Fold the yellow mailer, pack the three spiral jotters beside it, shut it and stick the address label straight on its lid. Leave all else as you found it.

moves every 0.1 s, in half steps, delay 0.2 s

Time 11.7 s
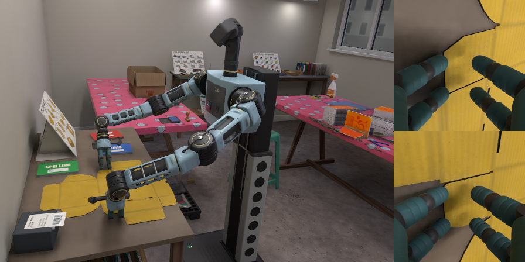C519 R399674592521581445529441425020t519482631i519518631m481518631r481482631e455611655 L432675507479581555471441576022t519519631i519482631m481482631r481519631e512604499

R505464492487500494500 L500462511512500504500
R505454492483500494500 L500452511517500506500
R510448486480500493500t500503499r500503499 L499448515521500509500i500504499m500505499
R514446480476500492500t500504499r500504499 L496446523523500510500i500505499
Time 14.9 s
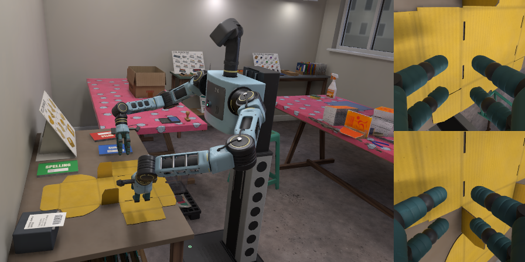C519 R420658606523576439528435429022t518481631i519519631m481519631r481481631e466611687 L456658510477576560473436571022t519519631i519481631m481481631r481519631e542596479

R490538564 L535538446
R492530546 L526528460
R495518527 L515516477
hold
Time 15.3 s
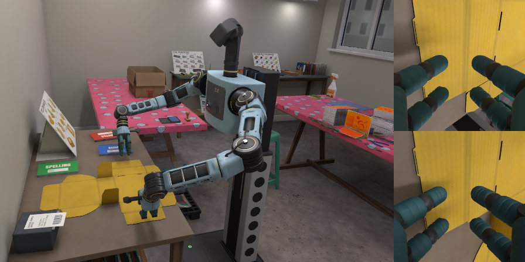C519 R417666620523576440527435429022t518481631i519519631m481519631r481481631e469611692 L464666499477576560473435571022t519519631i519481631m481481631r481519631e547597479

hold
hold
hold
R502512499 L500514500
R501526497 L502528499
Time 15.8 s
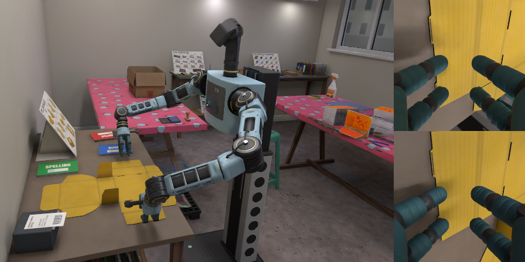C519 R417668622523576440527435429022t518481631i519519631m481519631r481481631e470611692 L465668497477577560473436571022t519519631i519481631m481481631r481519631e548598479

R501532497e495508487 L502534499
R501530497 L502532499
R502522499 L500524500
R502516499 L501518502498498501500
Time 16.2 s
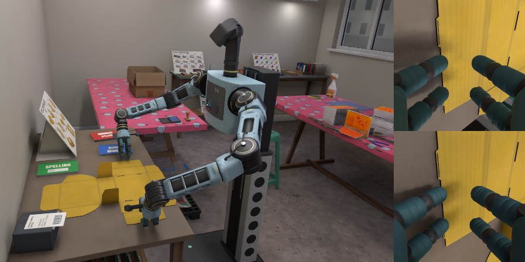C519 R417672622523576440527435429022t518481631i519519631m481519631r481481631e470612691 L465672496477576560473436571022t519519631i519481631m481481631r481519631e546599480

R504508494 L498508507
R508504486 L497504514
R510502481 L494502519i500499501
R509500479 L493500522m500498501
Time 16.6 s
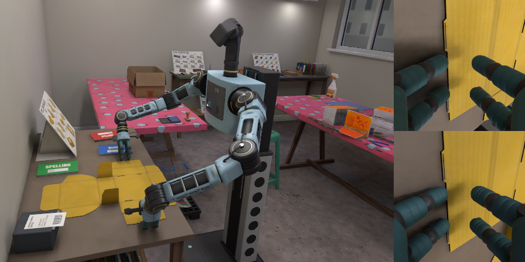C519 R417674622523576440527435429020t518482631i519519631m481519631r481482630e469613690 L465675497477577560472436572021t519519631i519482630m481482631r481519631e546601480

R507490485497498499500r500498501 L494488517503500501500i500498501m500497501
R506480487493498498500 L495478515508502503500
R506468489488500496500 L496468512512502504500
R506458489485500495500r500504500 L496458512515500507500
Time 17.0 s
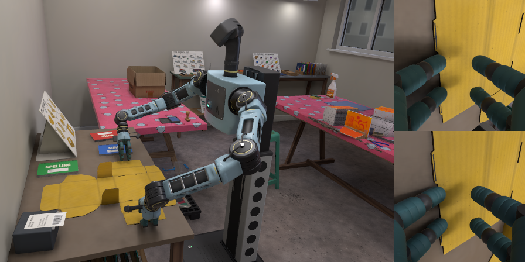C519 R418673620523577440528436429024t518478631i519519631m481519631r481478631e469613690 L464673499477577559472436572025t519519631i519478631m481478631r481519631e546601480

R510452486480500493500t501505499 L496452519518500508500i500507499m500506499
R513452478477500491500t501507499r500507499 L495450526521500509500i500509499m500509499
R516454468477500490500t501508499r500508499 L489454534523500509500i500511498m500511498
R519460459475498490500t501509498r500510498 L485460544525500510500i500512498m500512498e496500501
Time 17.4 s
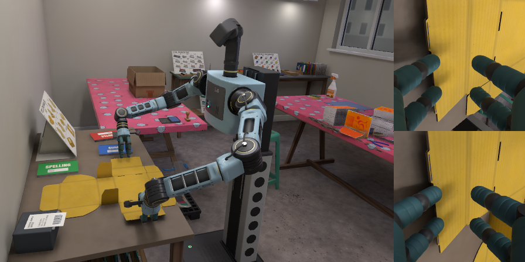C519 R418666618525571434526430434026t518476632i519519631m481519631r481475632e470612691 L463667500474572565474430567030t519519631i519474632m481473632r481519631e547599480

R523470448474498488500 L481470557528502511500i500512497m500513497
R525484441475500490500t500504499r500505499 L477482564527502509500i500509498m500509499
R526494439482500492500t500499501r500500501 L478494566520500507500i500502500
R528500438t500496502r500497502 L478500566510500505500i500497502m500497502
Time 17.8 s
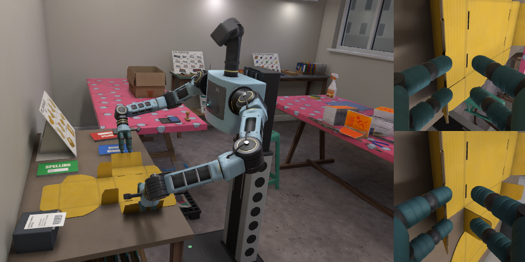C519 R420659612528561426523421443015t519487629i519519631m481519631r481487629e470612691 L461659506471562573478422558015t519519631i519488629m481488629r481519631e548598479

R529512435503500501500t500493503r500493503 L478510566497500499500i500493503m500493503
R528522434512500504500t500490503r500491503 L476520567490500495500i500491504m500490504
R528532438519500506500t500488504r500489504 L477528564483500494500i500488504m500488504
R522530447520500507500r500489504 L480532555480500493500i500486504m500486504
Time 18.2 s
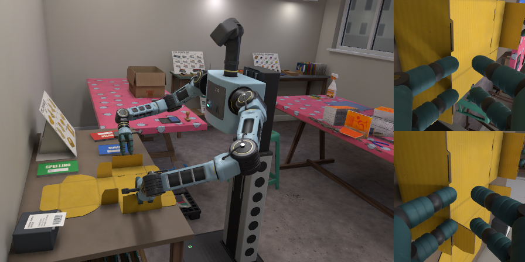C519 R424658602529558424521418446012t519490628i519519631m481519631r481490628e470615688 L457659516471558576479419555012t519519631i519491628m481492628r481519631e545601481

R516518464t500495501r500492502 L488520537i500490502m500490502
R511506483508500505500r500494501 L496506519490500497500i500492501m500492501
R504480500513500506500e485480506 L503480503485500495500m500495501
R499456509523500509500t499501499 L504456494477500491500
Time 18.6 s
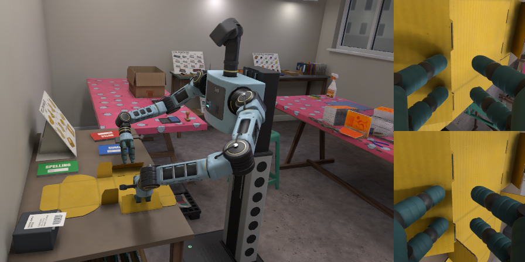C519 R428664594527566430524425438024t519478632i519519631m481519631r481480632e469617684 L454664524473566570477425562023t519519631i519480632m481480632r481519631e541602482

R497438510530500510500t500503499r500499500 L506438493470500488500i500499500m500499501
R500434506530500512500r500501499 L504434494470500488500i500504499m500501500
R501452504523500509500t500502500r500503499 L502450499477500491500i500505499m500503500
R501472502r500504499 L502474499m500504499
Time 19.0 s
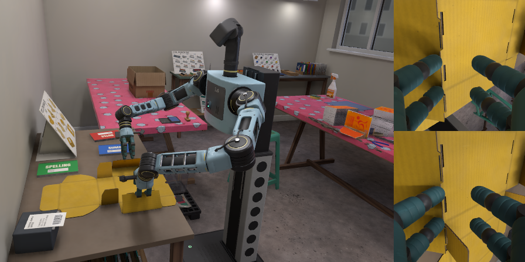C519 R427657595523576439527435429023t519479631i519519631m481519631r481476632e466613686 L455657524477576561473435571027t519519631i519476632m481475633r481519631e541597480

Lm500504499
Rr500503499
Lm500502499
hold
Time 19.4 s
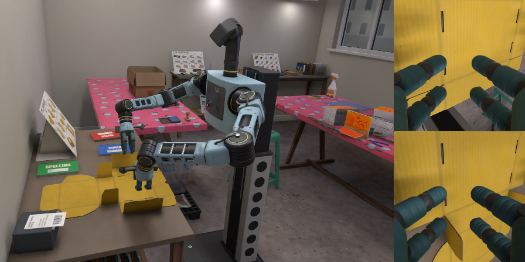C519 R427652595521581445529441425022t518481631i519519631m481519631r481479631e463609685 L455653523479581555471441576023t519519631i519480631m481479632r481519631e540593479

Rr500501500
R510500498502494506500 L492498507497500499500
R523500498506486515500 L477500517493500498500
R542502493512472525500 L454504530488500496500
R562504489517460539500 L431510548483500494500
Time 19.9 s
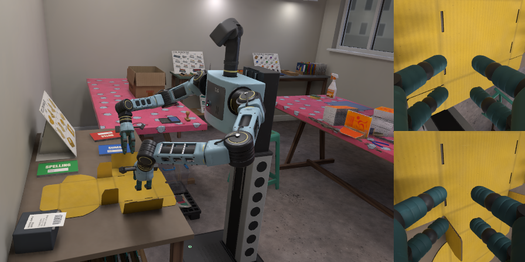C519 R427652595521581445530441425022t518481631i519519631m481519631r481481631e463609685 L454653523479581554471442576023t519519631i519480631m481481631r481519631e540593479

R577506483521450550500 L413516559478498493500e390502553
R584508479523446553500 L406524563476498492500e378496568
R586510474523444555500 L408536563474498493500e381500582
R586512467523444555500 L414552561474500493500
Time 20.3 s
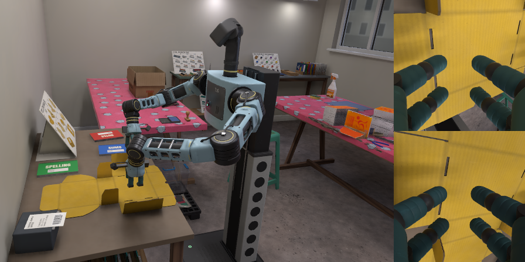C519 R436653594514589456555457429022t518481631i519519631m481519631r481481631e463609686 L444654530482586548469449580023t519519631i519480631m481481631r481519631e527594484

R586514461525444555500 L423568557474500493500
R586516456525446555500 L430580552474500493500
R584520451523446555500 L447578540476498494500
R583524449523444555500 L469566525
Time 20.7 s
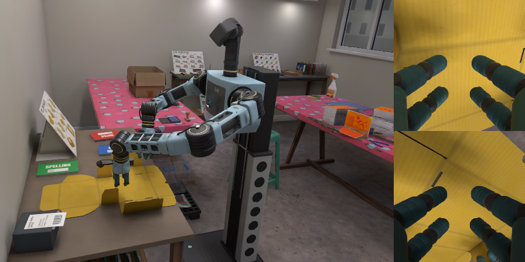C519 R450656589495596471585489448022t518481631i519519631m481519631r481481631e461610680 L429663540488593535467463587023t519519631i519480631m481481631r481519631e508595499

R582526445523444555500 L489550511
R582530441524444557500 L499536503
R579532438524444557500 L502524499
R575538437523444555500
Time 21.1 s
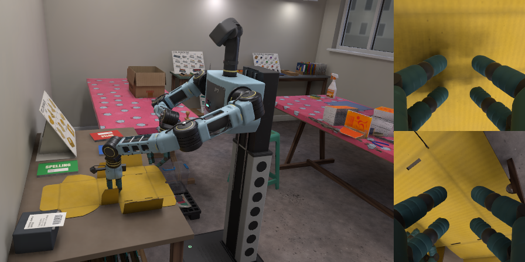C519 R463660581472594480595524479022t518481631i519519631m481519631r481481631e459615665 L422675545491596526465472590022t519519631i519481631m481481631r481519631e499599515

R565538441521450550500 Li500496502
R555534447518458542500 Li500494503m500495503
R542528458513470529500 Li500493503m500494504
R529522470 Li500492504m500493504
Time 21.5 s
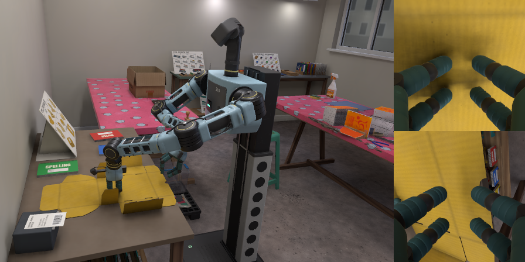C519 R476666570449583480583554514022t518481631i519519631m481519631r481481631e461618644 L422676544490596525465473590018t519519631i519486629m481485629r481519631e498599516

R518516480 Li500491504m500492504
Li500490504m500491505
Li500489504m500490505
Li500488504
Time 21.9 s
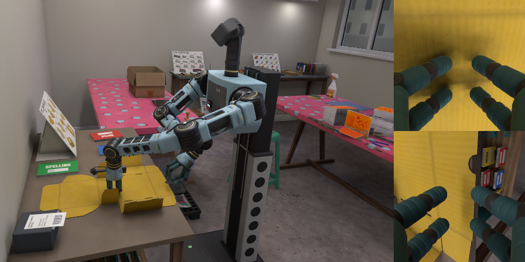C519 R482670564441577478572563528022t518481631i519519631m481519631r481481631e465620634 L422676544490596525465473590018t519519631i519485629m481485629r481519631e498599517

L501520504i500488504m500489504
Li500488504m500489504
Li500487504m500489504
Lm500488504
Li500486503
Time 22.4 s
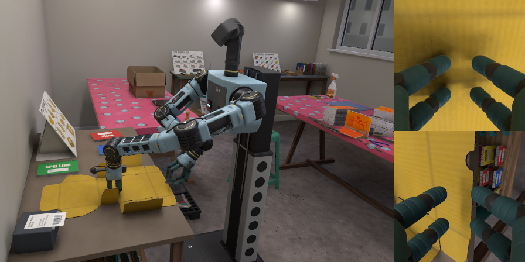C519 R482670563441578477573563528022t518481631i519519631m481519631r481481631e465620633 L422675544490596525465473590019t519519631i519484631m481483630r481519631e498599517

Lm500488504
R496502500 Li500485503m500487504
hold
R496502500 Li500485503m500486504
Li500484503
Lm500486504
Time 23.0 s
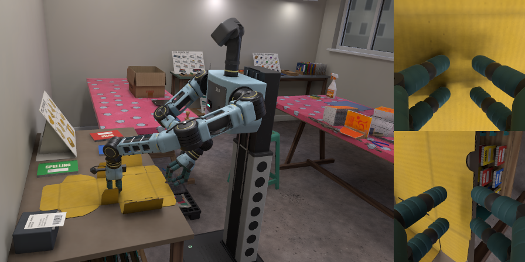C519 R482671563441578477573563528022t518481631i519519631m481519631r481481631e465620634 L422675545490596525465473590020t519519631i519483631m481483631r481519631e498599517

R497500499 Li500484503m500486504
Li500484503m500486504
R497508499 Li500483503
R495516498 Lm500485504
R495520498
R495518498 Li500483503
R492512495
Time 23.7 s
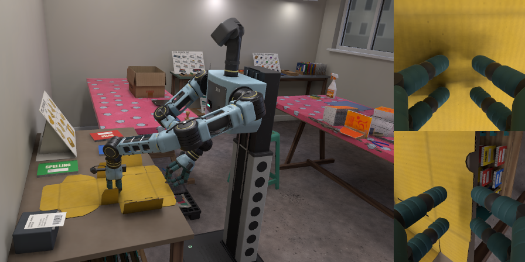C519 R481672563441578477573563528022t518481631i519519631m481519631r481481631e465620634 L422675545490596525465473590021t519519631i519482631m481482631r481519631e498599517

R485506493 Li500483503m500485504
R480502493 Li500482503
R480502493
R483502494
